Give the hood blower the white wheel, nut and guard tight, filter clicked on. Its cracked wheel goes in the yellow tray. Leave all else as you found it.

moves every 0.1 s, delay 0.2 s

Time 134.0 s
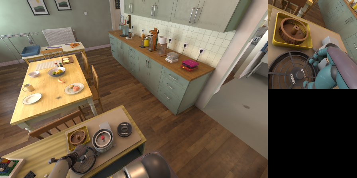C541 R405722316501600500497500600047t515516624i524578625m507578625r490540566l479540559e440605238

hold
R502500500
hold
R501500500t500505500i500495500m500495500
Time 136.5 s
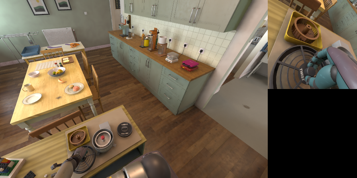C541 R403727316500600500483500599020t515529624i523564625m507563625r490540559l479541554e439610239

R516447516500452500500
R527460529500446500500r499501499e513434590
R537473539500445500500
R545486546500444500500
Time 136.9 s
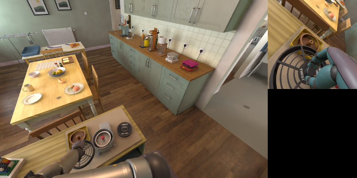C541 R406708320501600500440500580020t515529624i523564625m506563626r490541557l478542551e443586251

R548493549499444501500m500487494r500501499e519490605
R550499550499445501500e516508591
R550502548498447500500e513520576
R543506539498457499500
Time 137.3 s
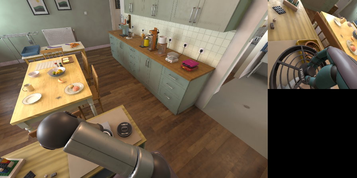C541 R421703335500600502403500524020t515529624i523564625m506563625r490542556l478542551e448573286

R533508529499469499500
R520508516499483499500
R509504507500492500500
R503501502
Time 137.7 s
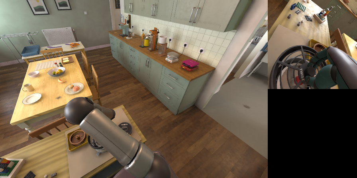C541 R434705348500600500403500475020t515529624i523564625m507563625r490543556l478542551e452580308

hold
hold
R503506501
R503512502
R503517502
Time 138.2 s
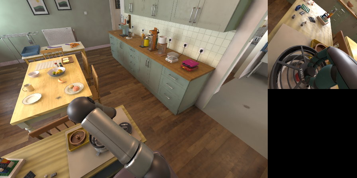C541 R435706349500600500404500471020t515529624i523564625m507563625r490543556l478542551e453582311

R502518501
R501517500
R502516499
R501510499
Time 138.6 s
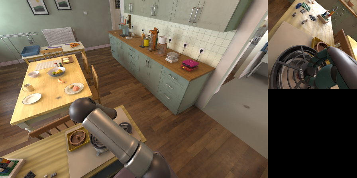C541 R436711350500600500404500471020t515529624i523564625m507563625r490543556l478542551e452586313

hold
R502501500
hold
hold
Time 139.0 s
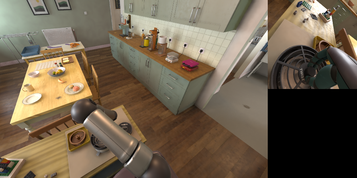C541 R436715350500600500404500471020t515529624i523564625m507563625r490543556l478542551e451589315

R502502500500513500500
R502502500500528500500
R501502500500546500500e498488486
R501502500500557500500
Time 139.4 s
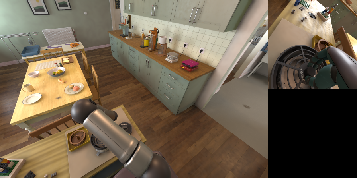C541 R435715350500600500402500479020t515529624i524563625m507563625r490543556l478542551e451589315

R501502500500564500500e486490465
R502502500500566499500
R502502500500567499500e474502440
R503502500500567500500m499489495
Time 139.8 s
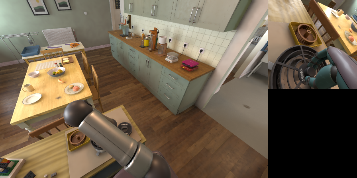C541 R435715350500600500411500545020t515528624i523563625m507562625r490543556l478542551e449584309

R503502500501568500500
R503502500501568500500
R503502500500567500500
R502502499500567500500e484561424
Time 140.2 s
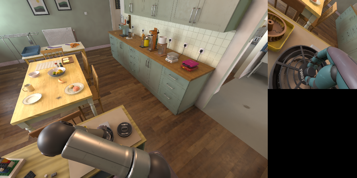C541 R436716351501600500472501596020t515527624i523562625m506562625r490543556l478542551e441586287

R501502499500567500500
R501502499501567499500
R501502499501567499500
R501502499501567499500
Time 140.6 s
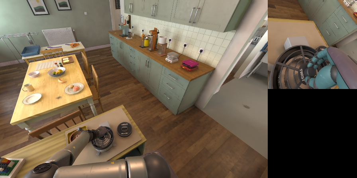C541 R436715351499600499551501586020t514528624i523562625m506562625r490543556l478542551e435603261

R502502500500567500500
R502502500500564500500
R502502499499553500500t507526491
R502501498499538499500
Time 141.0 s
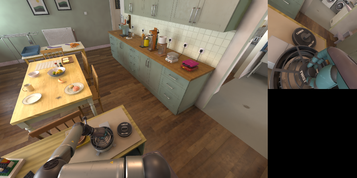C541 R436716350499600501598501522019t510528624i523562625m506563625r490543556l478542551e432616267

R502501498499522500500t512526492m499486495
Rt514526492
hold
Rt517526491i498491497
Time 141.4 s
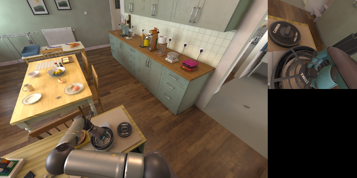C541 R436716350500600500598500479018t506529623i524560625m507564625r490543556l478542551e433618281

hold
Rt514520495i498493498m499489496
Rt505507499i499498499m500496499
R501500498t500499500i500501500m500501500
Rt500497500i500503500m500503500
R501497499t500495500i500505500m500505500
R502486499500500500500t504490500i500511500m500511500r500500503l500499501
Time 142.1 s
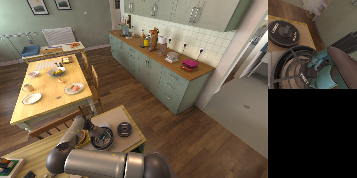C541 R436716350500600500598500478021t506527624i524562625m507565626r490543556l478542551e433618282

R505475501500498500500t506493501i499512500m499509500r500499504l501498505e500487491
R513471507502489501500t507496501i499507501m499504500r500498507l500499504
R525476515503479501500i500502500r500499504l500499503
R539486523505466501500t503501500i500499500r500501503l500500502
